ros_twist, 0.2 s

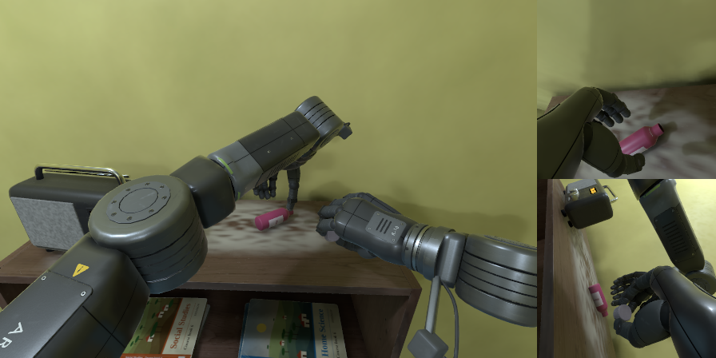R 476 -94 89, 74 21 -64, 26 79 55, 16, tips 15 31 124, 21 63 125, 4 61 126, -12 56 122, -28 58 109. L 643 -2 65, -3 3 -100, -79 -61 0, 56, tips 15 -12 125, 21 -83 126, 4 -82 126, -12 -83 122, -27 -83 109. Camera 106 1 366, 90 4 -42, 4 -100 0

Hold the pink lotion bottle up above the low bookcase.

right_twist: {linear: {x: 0.000, y: 0.000, z: 0.000}, angular: {x: 0.00, y: 0.00, z: 0.00}}
right_gripper: {position: 0.001}
right_thumb: {thumb_x: 0.000, thumb_y: 0.000, thumb_z: 0.000}
right_index: {index_x: 0.000, index_y: 0.000, index_z: 0.000}
right_middle: {middle_x: 0.000, middle_y: 0.000, middle_z: 0.000}
right_ring: {ring_x: 0.000, ring_y: 0.000, ring_z: 0.000}
right_little: {little_x: 0.000, little_y: 0.000, little_z: 0.000}
left_twist: {linear: {x: 0.002, y: 0.002, z: -0.095}, angular: {x: 0.02, y: 0.01, z: -0.01}}
left_gripper: {position: 0.045}
left_thumb: {thumb_x: 0.000, thumb_y: -0.023, thumb_z: -0.003}
left_index: {index_x: 0.000, index_y: 0.019, index_z: -0.002}
left_middle: {middle_x: 0.000, middle_y: 0.011, middle_z: -0.005}
left_ring: {ring_x: 0.000, ring_y: 0.005, ring_z: 0.000}
left_little: {little_x: 0.000, little_y: 0.000, little_z: 0.000}
